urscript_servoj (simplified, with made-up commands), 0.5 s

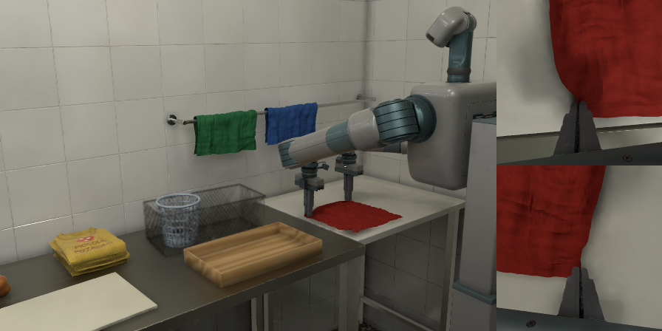R joints 61 23 -63 59 59 -88 -66, 742 -233 23, 0 0 -100, 99 12 0, 2. L joints 69 10 -89 62 71 -78 -30, 701 34 13, 3 0 -100, -99 -11 -3, 3. Torso joints 885. Base. Camera -841 1286 710, 83 -51 -24, -53 -85 -2
right: servoj([1.0579, 0.3941, -1.0922, 1.0275, 1.0330, -1.5312, -1.1604])
right: rq_move(251)
left: servoj([1.2113, 0.1721, -1.5467, 1.0873, 1.2459, -1.3585, -0.5161])
left: rq_move(250)
set_torso([0.885])
set_base([0.000, 0.000, 0.0000])

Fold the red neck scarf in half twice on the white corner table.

right: servoj([1.0528, 0.4262, -1.0880, 1.1116, 1.0276, -1.5504, -1.1179])
right: rq_move(255)
left: servoj([1.2236, 0.1953, -1.5579, 1.1595, 1.2397, -1.3673, -0.4660])
left: rq_move(244)
set_base([0.000, 0.000, -0.0002])
